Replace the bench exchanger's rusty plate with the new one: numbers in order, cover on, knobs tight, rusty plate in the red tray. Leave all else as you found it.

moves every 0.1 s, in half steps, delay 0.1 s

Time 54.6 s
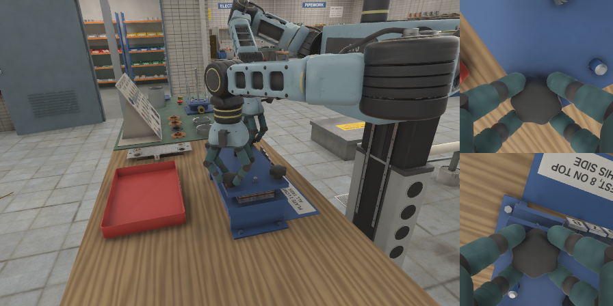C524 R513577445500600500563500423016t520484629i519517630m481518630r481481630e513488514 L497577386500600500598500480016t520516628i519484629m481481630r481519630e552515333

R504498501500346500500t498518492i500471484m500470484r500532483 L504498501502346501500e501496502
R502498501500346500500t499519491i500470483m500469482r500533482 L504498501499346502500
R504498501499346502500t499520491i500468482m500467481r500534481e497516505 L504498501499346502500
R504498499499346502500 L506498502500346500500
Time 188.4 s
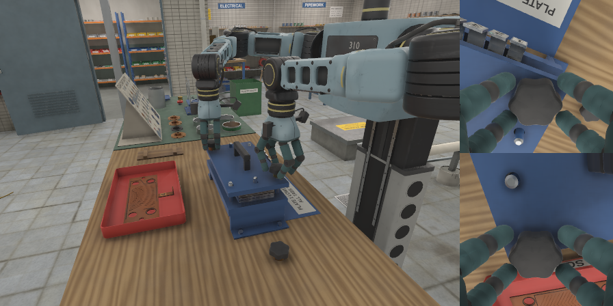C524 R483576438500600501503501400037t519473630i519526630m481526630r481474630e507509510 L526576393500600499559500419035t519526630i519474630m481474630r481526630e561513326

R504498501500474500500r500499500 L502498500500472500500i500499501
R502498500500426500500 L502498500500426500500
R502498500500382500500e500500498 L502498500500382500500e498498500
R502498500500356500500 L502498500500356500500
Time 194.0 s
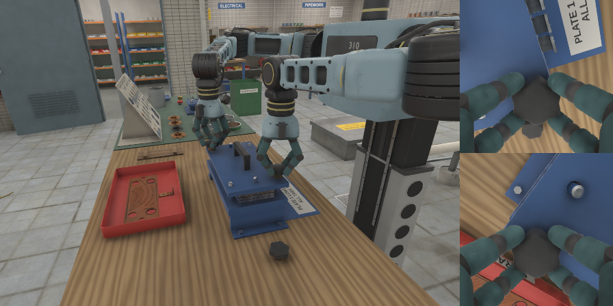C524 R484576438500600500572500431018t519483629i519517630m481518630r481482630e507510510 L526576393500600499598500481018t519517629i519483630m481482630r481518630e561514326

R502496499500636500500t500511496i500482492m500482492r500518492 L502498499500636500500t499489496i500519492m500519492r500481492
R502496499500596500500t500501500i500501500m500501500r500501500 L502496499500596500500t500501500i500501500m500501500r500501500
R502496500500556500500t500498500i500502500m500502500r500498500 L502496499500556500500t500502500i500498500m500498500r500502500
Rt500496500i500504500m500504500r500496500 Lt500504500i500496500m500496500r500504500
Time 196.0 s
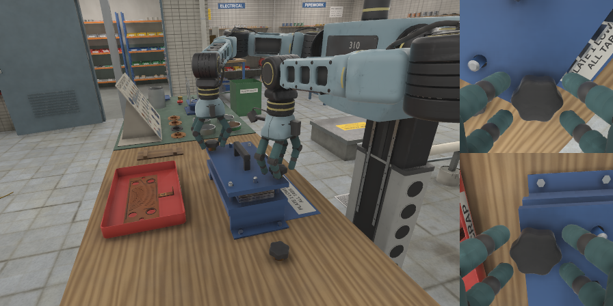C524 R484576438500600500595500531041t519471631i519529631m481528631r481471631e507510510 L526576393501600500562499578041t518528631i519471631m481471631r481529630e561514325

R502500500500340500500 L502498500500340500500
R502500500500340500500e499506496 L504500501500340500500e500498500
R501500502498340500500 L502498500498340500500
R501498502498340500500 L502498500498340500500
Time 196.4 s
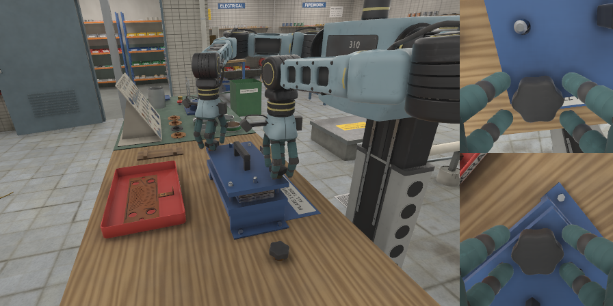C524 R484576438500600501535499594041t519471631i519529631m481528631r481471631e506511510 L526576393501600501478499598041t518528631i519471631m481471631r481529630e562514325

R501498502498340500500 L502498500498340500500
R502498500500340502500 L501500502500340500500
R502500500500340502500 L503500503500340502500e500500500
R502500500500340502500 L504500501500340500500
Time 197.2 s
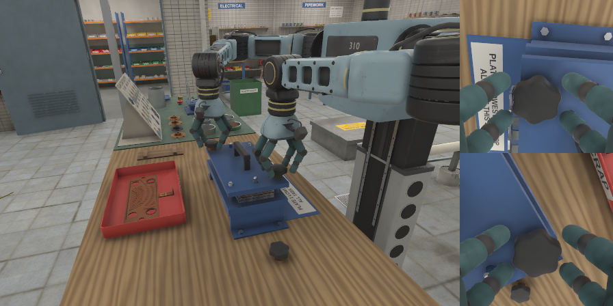C524 R484576438500600500401500515041t519471631i519529631m481528631r481471631e506512510 L526576393499600501409500458041t518528631i519471631m481471631r481529630e562514325

R504500501500340500500 L502500500500340500500
R501500502500340500500 L501498502500340500500
R501498502500348500500t500506500i500493500m500494500r500506500 L501498502500350500500t500494500i500505500m500505500r500495500
R501498502500392500500t500512500i500488500m500488500r500512500 L502498500500394500500t500488500i500512500m500511500r500489500
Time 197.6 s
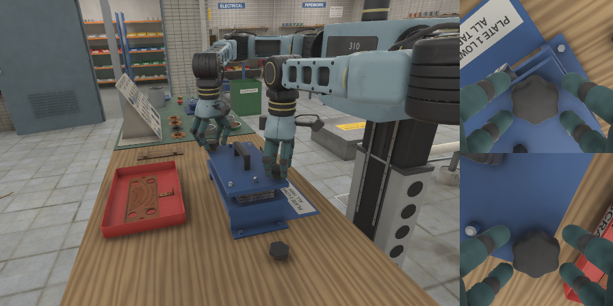C524 R484576438500600500426500432041t519471631i519528631m481528631r481471631e506513511 L526576393499600500475500403040t518528631i519472631m481471631r481529630e562514325

R502498500500442500500t500507500i500494500m500494500r500507500 L502500500m500511500
R502498500500484500500t500508498i500488497m500488497r500512497 L502500500500484500500t500495500i500505500m500504500r500491500
R502498500500512500500t500515494i500476490m500476490r500524490 L502500500500512500500t500502500i500499500m500499500r500496501
R502500500500556500500t500523488i500464480m500464480r500536480e499496496 L502500500500556500500t500494498i500509497m500509497r500494498
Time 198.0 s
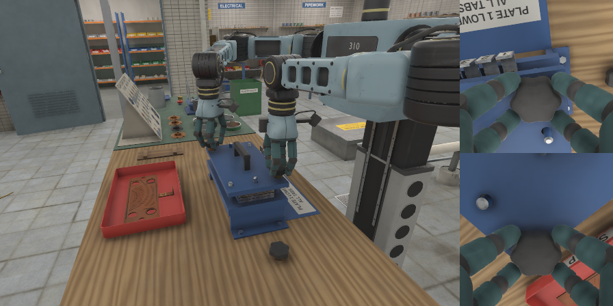C524 R484576438500600500453500412022t519481631i519519631m481520631r481480631e507513511 L526576393499600500509500400024t519520631i519479631m481478631r481520631e561515325

R502498500500600500500t500524488i500465479m500464479r500536479 L502500500500600500500t500484493i500524490m500524490r500479491
R502498500500634500500t499522489i500466480 L502500500500634500500t500476489i500535482m500535483r500469483e500496500
R502496500500648500500m500466480 L502498500500648500500t500477489i500535481m500534482r500468482
R504496501500654500500 L502498500500654500500t499476489i500537479m500536480r500465480
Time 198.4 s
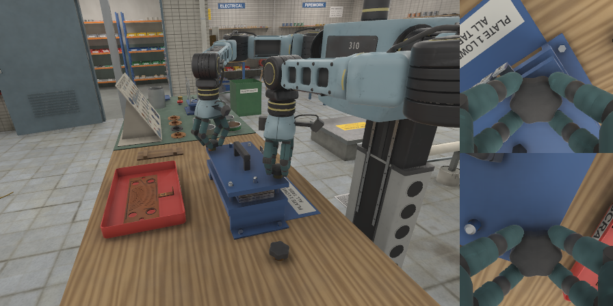C524 R483576438500600500415500448018t519483629i519517630m481517630r481482630e506513511 L526576393500600500456500410019t519517630i519482630m481482630r481518630e562515325

R504496501500656500500 L502498500500656500500t499477489m500535480
R504496501500656500500 L502498500500656500500e500494500
R504496501500656500500e500492498 L502498499500656502500r500466479
R504496501500656500500 L504498499500656502500
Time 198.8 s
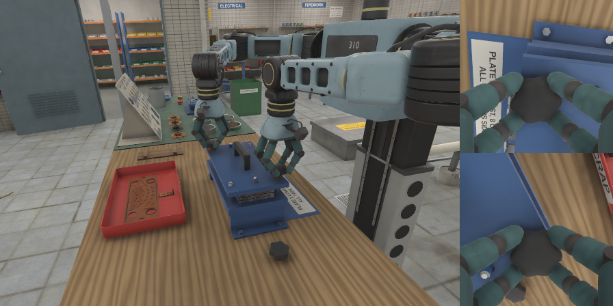C524 R483576438500600500405500531018t519483629i519517630m481517630r481482630e506513511 L526576393500600501403500475018t520516630i519482630m481482630r481518630e562515325

R504496499500656500500 L504498499500656502500
R504496499500656500500 L502498499500656500500e497494503
R504496499500656500500 L502498499500656500500
R504496499500656500500 L502498499500656500500
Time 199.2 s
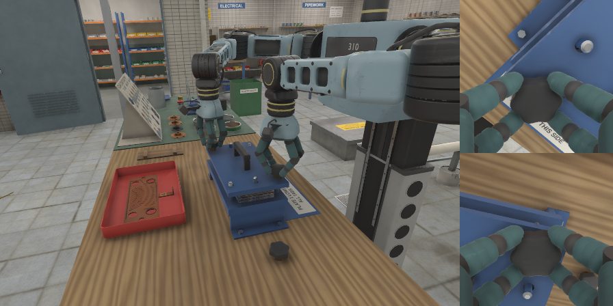C524 R483576438500600500462500593018t519483629i519517630m481517630r481482630e507512510 L526576393500600501418500557018t520516630i519482630m481482630r481518630e562514325

R502496499500656500500 L502498499500656500500
R502496499500656500500 L502498499500656500500
R502496499500656502500 L502498499502656500500e500496500
R502496499500658502500 L502498499502656500500
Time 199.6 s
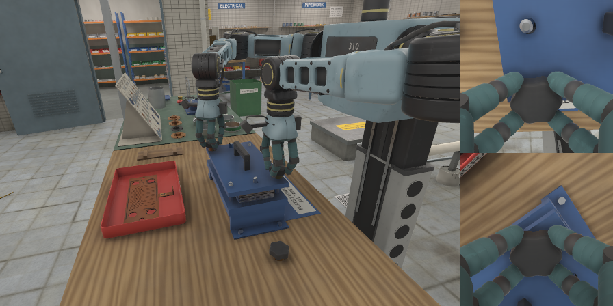C524 R484576438500600500546500589018t519483629i519517630m481517630r481482630e507511510 L526576393501600500491500600018t520516630i519482630m481482630r481518630e561514326

R502496499500658500500e499492496 L502498499502656500500
R502496499500656500500 L502498499500658500500
R502496499500656500500 L502498499500658500500
R502496499500656500500 L502498499500656500500
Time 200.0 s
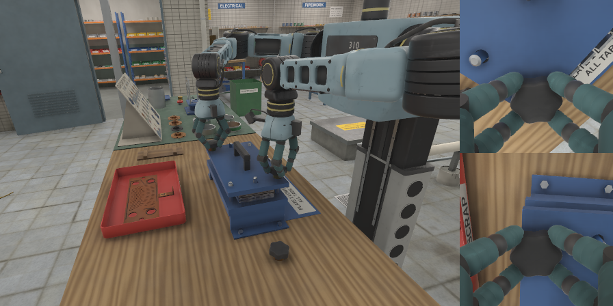C524 R484576438500600500598500522018t519483629i519517630m481517630r481482630e507511510 L526576393501600500570500571018t520516630i519482630m481482630r481518630e561513326

R502496499500656500500 L502498499500656500500
R502496499500656500500e500490494 L502498499500656500500
R502496499502656500500 L502498499500656500500
R502496499502656500500 L502498499500656500500e500494502
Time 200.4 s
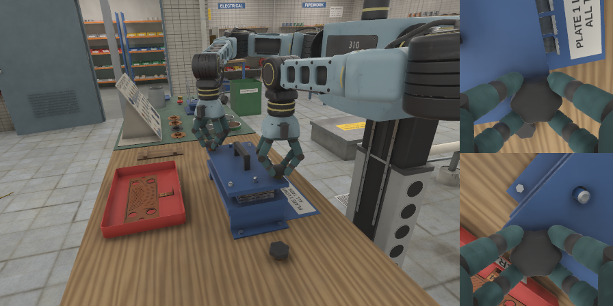C524 R484576438500600500580500439018t519483629i519517630m481517630r481482630e507510510 L526576393500600499600500492018t520516630i519482630m481482630r481518630e561513326

R502496500500650500500t499516493i500474486m500473486r500528486 L502498499500650500500t499483493i501528486m501527487r501472486
R502496500500616500500t500506499i500490497m500490497r500510497 L502498499500616500500t500494498i500510497m500510497r500490497
R502496500500576500500t500499500i500501500m500501500r500499500 L502498499500576500500t500501500i500499500m500499500r500501500
R502498500500540500500t500497500i500503500m500503500r500497500 Lt500503500i500497500m500497500r500503500
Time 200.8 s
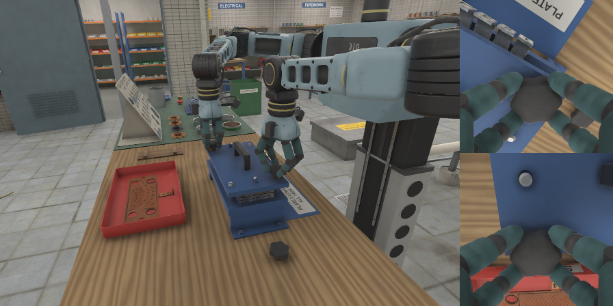C524 R484576438500600500516500401019t519482630i519518630m481518630r481481631e507509510 L526576393499600500567500426020t520517630i519481631m481481631r481518631e561513325

R502498500t500496500i500505500m500505500r500496500 L502498500498518500500t500505500i500496500m500496500r500505500
Rt499491500i500510500m500509500r500492500 Lt499510501i500492500m500492500r500509500
Rt499490501i500511500m500509500r500491500 Lt499511501i500491500m500491500
Rt499494501i500507500m500506500r500493500 L502500500500500500500t499508501i500494500
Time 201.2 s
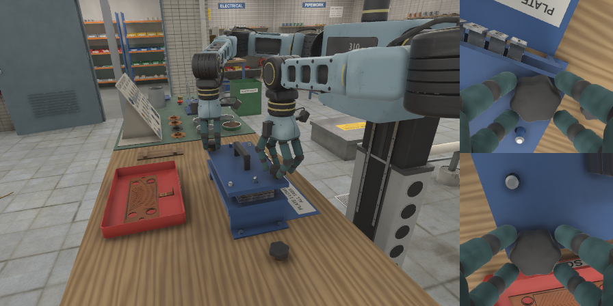C524 R484576438500600500504500400033t519475630i519525631m481525631r481475631e507509510 L526576393500600499558500418033t520524630i519475631m481475631r481525631e561513326

Ri500502500m500502500r500498500 Lt499503500i500498500m500498500
R502500500500472500500t500501500 L502500500500472500500t499500500
R502498500500426500500 L502498500500426500500
R502498500500382500500e498500493 L502498500500382500500t500499500
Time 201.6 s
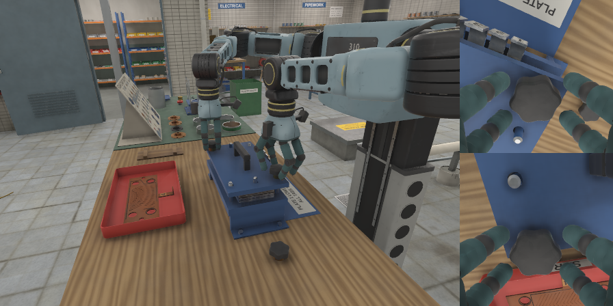C524 R484576438500600500511500401041t518471631i519529631m481529631r481471631e507509510 L526576393500600499563500423042t518529631i519471631m481471631r481529631e561513326

R502498500500356500500 L502498500500356500500
R502500500500346500500 L504500501500346500500
R504500501500342502500 L504500501500342500500
R502498500500340502500 L502500500500340500500e500502500
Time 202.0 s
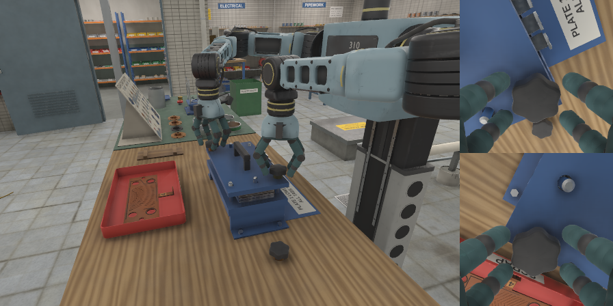C524 R484576438501600500578500437041t518472631i519529631m481529631r481471631e507509510 L526576393501600499599499489041t519528631i519471631m481471631r481529631e561513326

R502498500500340502500 L502498500500340500500
R502500500500340500500 L501498502500340502500
R504500501500340500500 L502498500500340502500
R502498500500340500500 L502500500500340502500e502498499
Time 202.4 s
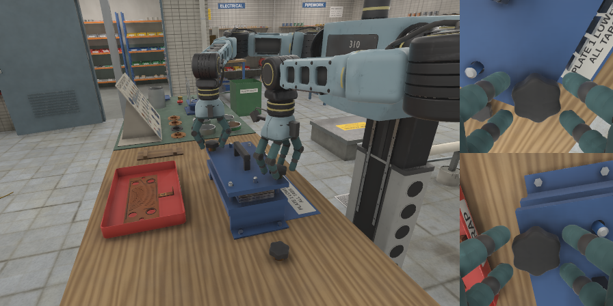C524 R484576438500600500598500521041t518472631i519529631m481529631r481471631e506510510 L526576393501600500571500571041t519528631i519471631m481471631r481529631e561514326

R502498500500340502500 L502500500500340500500
R501498502500340502500 L502498500500340500500
R501500502500340502500 L502498500500340500500
R501500502500340500500e499500496 L502498500500340500500
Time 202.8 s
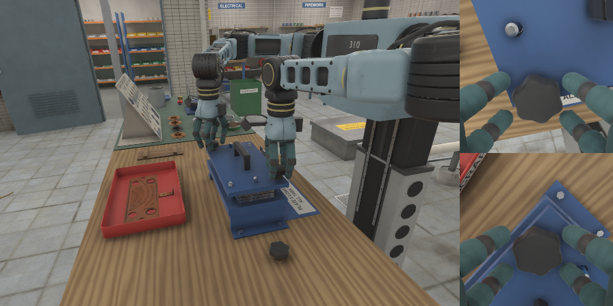C524 R484576438500600500545500589041t518472631i519529631m481529631r481471631e506511510 L526576393501600501490500599041t519528631i519471631m481471631r481529631e561514325

R502500500500340500500 L502500500500340500500e500500502
R502498500500340500500 L502500500500340500500
R502498500500340500500 L502500500500340500500
R504498501500340500500 L501498502500340500500
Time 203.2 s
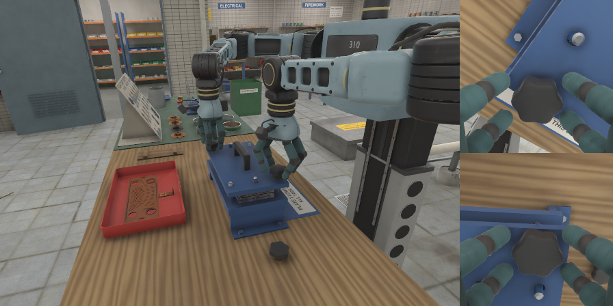C524 R484576438500600500459500591041t518472631i519529631m481528631r481471631e506511510 L526576393500600501416500554041t519528631i519471631m481471631r481529631e562514325

R504498501500340500500e499506496 L501498502498340500500e498498501
R502498500500340500500 L504498501498340500500
R501498502500340500500 L504500501500340500500
R502498500498340500500 L502498500500340500500
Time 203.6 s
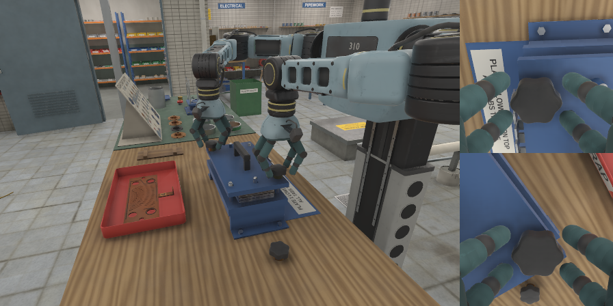C524 R484576438500600500403500525041t518472631i519529631m481528631r481471631e506512510 L526576393500600500405500469041t519528631i519471631m481471631r481529631e562514325

R502500500498340500500 L502500500500340500500
R502500500500340500500e499500498 L502500500500340500500e499498504
R501500502500340500500 L501500502500340500500
R501498502500368500500t500511500i500489500m500489500r500511500 L501498502500368500500t500488500i500512500m500511500r500489500
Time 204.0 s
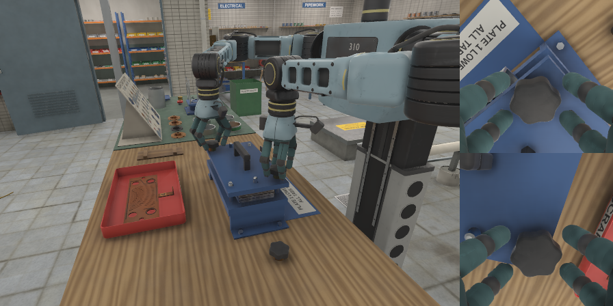C524 R484576438500600500420500441041t518472631i519529631m481528631r481471631e506513511 L526576393499600500465500406041t519528631i519471631m481471631r481529631e562515325

L501498502500418500500
R502500500500466500500t500510500i500489500m500489500r500511500 L502498500500466500500i500511500m500511500r500489500
R502500500500496500500t500505498i500491497m500492497r500509497 L502500500500496500500t500494498i500511497m500511497r500490497
R502500500500534500500t500513494i500479491m500479491r500522490 L502500500500532500500t500485493i500524489m500525489r500478490
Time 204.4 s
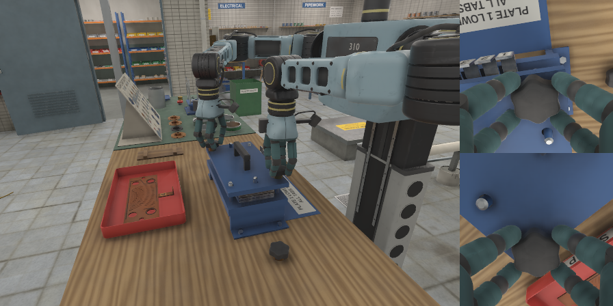C524 R484576438500600500454500411023t519481631i519520631m481520631r481479631e507513511 L526576393500600499509500400024t519520632i519480632m481479632r481520631e561515325

R502500500500580500500t500522489i500467481m500466481r500534481 L502500500500578500500t500483492i500527487m500528487r500475488
R502498500500620500500t500523489i500467481m500465480r500535480 L502500500500620500500i500525488m500526488
R502498500500642500500t500521490 L502498500500642500500t499485493i500526487m500527487r500475488e500496500
R502498500500652500500m500467481 L502498500500652500500t499483492i500530484m500530484r500471485
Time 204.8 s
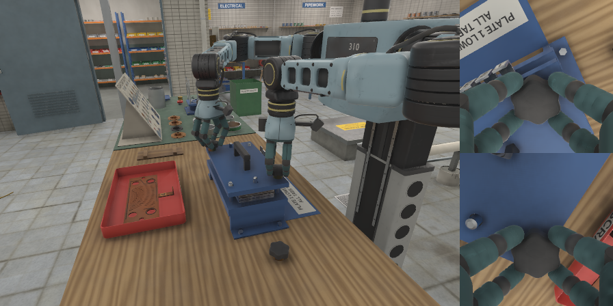C524 R484576438500600500420500439018t519483629i519517630m481518630r481482630e506513511 L526576393500600500466500406019t519517630i519482631m481481630r481518630e561515325

R502498500500654500500r500533481 L502498500500654500500t499480490i500533481m500533481r500468482
R502496500500656500500e499496496 L502498500500656500500i500534480m500534480r500467481
R502496500500656500500 L502498500500656500500t499480490
R502496499500656500500 L502498500500656500500e500496498
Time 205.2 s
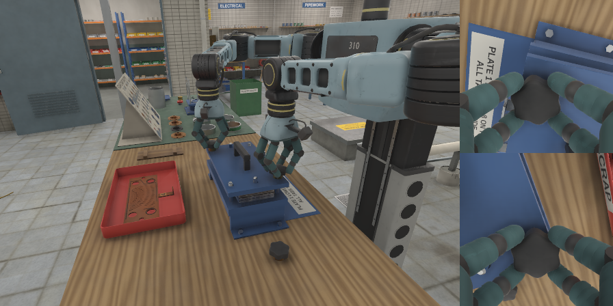C524 R483576438500600500402500520018t520483629i519517630m481518630r481482630e506513511 L526576393500600501407500464018t519516629i519482630m481482630r481518630e562515325

R504498499500656500500 L502498499500656502500
R504498499500656500500 L502498499500656502500
R502496499500656500500e500490498 L502498499500656500500
R502496499500656500500 L502498499500658500500e497494503
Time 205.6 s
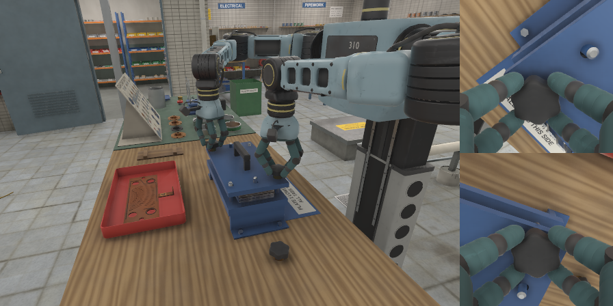C524 R484576438500600500452500588018t520483629i519517630m481518630r481482630e506512510 L526576393500600501412500548018t519516629i519482630m481482630r481518630e562514325

R502496499500656500500 L502498499500658500500
R502496499500656500500 L502498499500656500500
R502496499500658500500 L502498499500656500500
R502496499500658500500 L502498499500656500500
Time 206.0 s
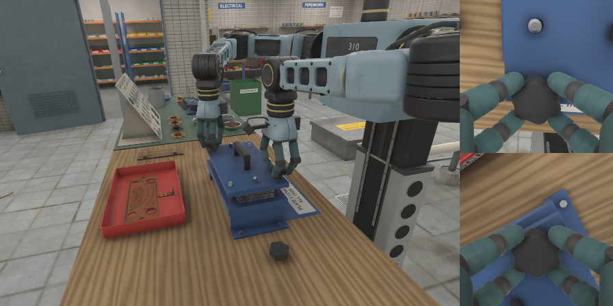C524 R484576438500600500536500593018t520483629i519517630m481518630r481482630e507511510 L526576393501600500480500598018t519516629i519482630m481482630r481518630e561514325

R502498499502656500500 L502498499502656500500e500494500
R502498499502656500500 L502498499502656500500
R502496499500656500500 L502498499502656500500
R502496499500656500500 L502498499500656500500
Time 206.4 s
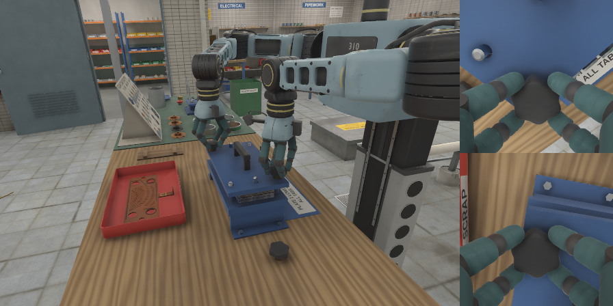C524 R484577438500600500595500532018t520483629i519517630m481518630r481482630e506511510 L526576393501600500562499579018t519516629i519482630m481482630r481518630e561514326

R502496499500656500500 L502498499500656500500
R502496499500656500500e499490496 L502498499500656500500e500496502
R502496499500656500500 L502498499500656500500
R502496499500656500500 L502498499500658500500
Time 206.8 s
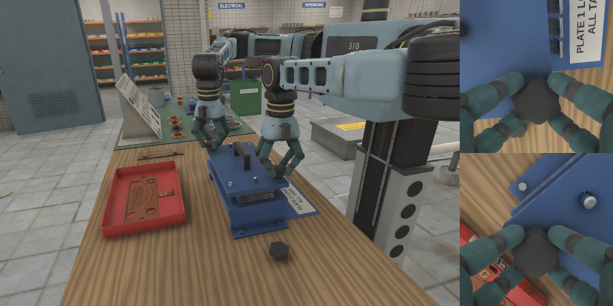C524 R484577438500600500586500448018t520483629i519517630m481517630r481482630e507511510 L526577393501600499600500504018t519516629i519482630m481482630r481518630e561514326

R502496500500656500500 L502498499500658500500
R502496500500636500500t499510496i501483493m501482493r501518493 L502498499500636500500t499490496i500519492m500519492r500482492
R502496500500596500500t499500500i500501500m500501500r500501500 L502498499500596500500t500501500i500501500m500501500r500501500
R502496500500556500500t500498500i500502500m500502500r500498500 L502498499500554500500t500502500i500498500m500498500r500502500
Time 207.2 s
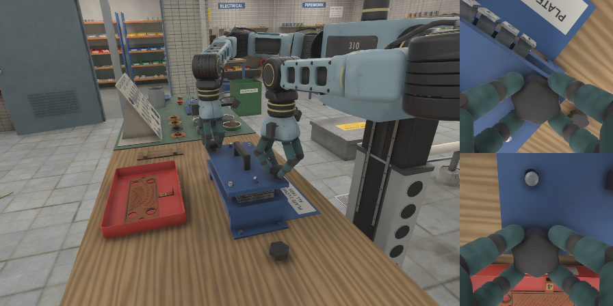C524 R484577438500600500521500402019t520482629i519518630m481518630r481482630e507509510 L526577393500600499571500429019t519517629i519482630m481481630r481519630e561514326

Rt500496500i500504500m500504500r500496500 L502498499500526500500t500504500i500496500m500496500r500504500
R502498499t500493500i500507500m500507500r500493500 Lt500507500i500492500m500493500r500507500
Rt499491501i500509500m500508500r500492500 Lt499510501i500491500m500491500r500509500
Ri500508501r500492501 Li500492500m500492500r500506501
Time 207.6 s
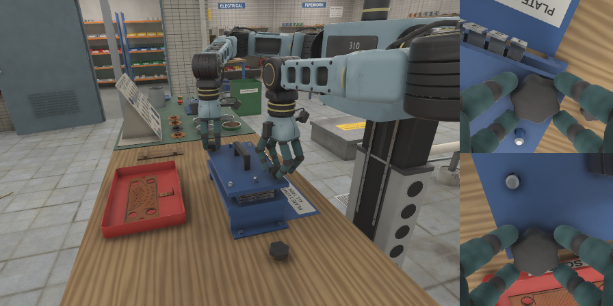C524 R484576438500600500504500400030t519477630i519523630m481524630r481476630e507509510 L526576393500600499558500418031t520523630i519476631m481476630r481524630e561514325

Ri500504501m500503501r500496501 Lt499504501i500497500m500497500
R501500502500492500500t500499501 L501498502500492500500
R501500502500454500500 L502498500500452500500e497494503
R502498500500408500500r500501500 L502498500500408500500
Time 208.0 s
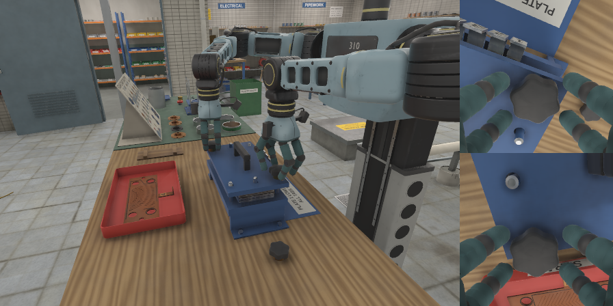C524 R484576438500600500507500400041t519471631i519529631m481528631r481471631e507509510 L526576393500600499560500420042t519529631i519471631m481471631r481529631e561514325

R502498500500374500500 L502500500500372500500
R502498500500358500500 L502500500500356500500
R502500500500352500500 L502500500500350500500e500500500
R504500501500350500500 L502498500500348500500
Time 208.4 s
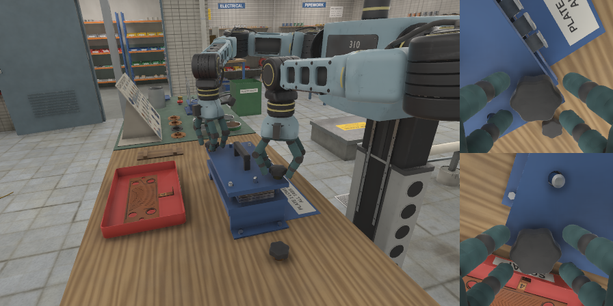C524 R483576438500600500567500426041t519471631i519529631m481528631r481471631e506510510 L526576393500600499597499475042t519529631i519471631m481471631r481529631e561513326

R504500501500350502500 L502498500500348500500
R504498501500350502500e499500496 L502498500500348500500
R502498500500348502500 L504500501500348500500
R502498500500348500500 L504500501500348500500e500502502
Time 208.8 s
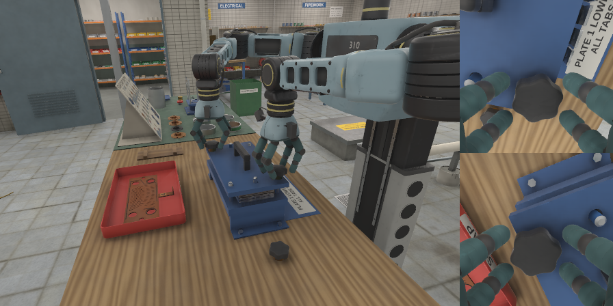C524 R484576438500600500600500501041t519471631i519529631m481528631r481471631e506511510 L526576393501600500583499556042t519529631i519471631m481471631r481529631e561514326

R502498500500348500500 L502498500500348500500
R502498500500350500500 L502498500500348500500
R501500502500350502500e499504496 L502498500500348500500e500498500
R501500502500358502500t500506500i500494500m500494500r500506500 L502500500498356500500t500495500i500506500m500505500r500494500
